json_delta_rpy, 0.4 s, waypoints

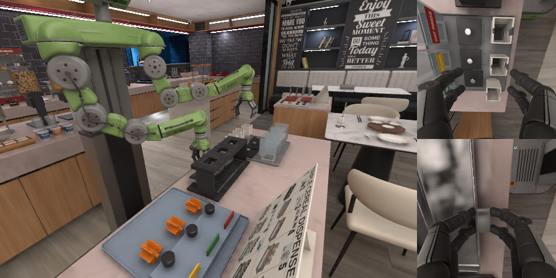R 351 198 34, 3 -4 -100, -100 0 -3, 21, tips 19 -24 146, 18 13 146, -18 12 145, -18 -25 146. L 439 576 225, 0 0 -100, -100 0 0, 84, tips 18 50 147, 18 -50 147, -18 -50 147, -18 50 147. Base. Camera 868 -533 559, -50 77 -39, 85 53 -3

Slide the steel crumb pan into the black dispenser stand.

{"right": {"position": {"x": 4.6, "y": -1.5, "z": -2.1}, "rotation": {"roll": 1.1, "pitch": -0.5, "yaw": 0.4}, "grip": 0.05, "thumb": {"thumb_x": -0.2, "thumb_y": 32.1, "thumb_z": -15.5}, "index": {"index_x": 0.0, "index_y": -41.1, "index_z": -28.8}, "middle": {"middle_x": 0.0, "middle_y": -40.7, "middle_z": -28.5}, "ring": {"ring_x": 0.0, "ring_y": 44.3, "ring_z": -25.2}}, "left": {"position": {"x": -0.1, "y": 0.2, "z": -0.2}, "rotation": {"roll": 0.0, "pitch": 0.1, "yaw": 0.0}, "thumb": {"thumb_x": 0.0, "thumb_y": 0.4, "thumb_z": 0.3}, "index": {"index_x": 0.0, "index_y": 0.0, "index_z": 0.4}, "middle": {"middle_x": 0.0, "middle_y": 0.0, "middle_z": 0.4}, "ring": {"ring_x": 0.0, "ring_y": 0.0, "ring_z": 0.4}}, "base": {"forward": 0.1, "left": -0.1, "turn_left": 0.0}}
